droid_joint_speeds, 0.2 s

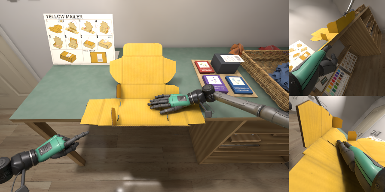R joints 64 40 -86 63 145 -55 -102, 513 -113 771, 2 39 -92, 2 92 39, 29, tips 56 104 74, 27 143 97, 4 153 102, -18 144 98, -40 122 86. L joints -31 42 12 100 121 -45 -97, 347 307 737, 33 -35 -88, -60 64 -48, 0, tips 30 -83 87, 27 -143 97, 5 -40 64, -10 -37 59, -21 -38 55. Torso joints 265. Base. Head 0 41. Camera 125 1 1319, 68 0 -73, 0 -100 0

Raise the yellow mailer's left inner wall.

[0.00, 0.01, 0.00, 0.02, 0.00, 0.01, 0.00, 0.85, 0.000, 0.000, 0.000, 0.000, 0.000, 0.000, 0.004, 0.001, 0.005, 0.000, 0.006, -0.006, 0.000, 0.000, 0.000, 0.57, 0.02, -0.33, -0.29, -0.10, 0.04, 0.15, 1.00, 0.000, 0.000, 0.000, 0.000, 0.000, 0.000, 0.000, 0.000, 0.000, 0.000, 0.000, 0.000, 0.000, 0.000, 0.000, 0.000, 0.000, 0.000, 0.00, 0.00, 0.00]
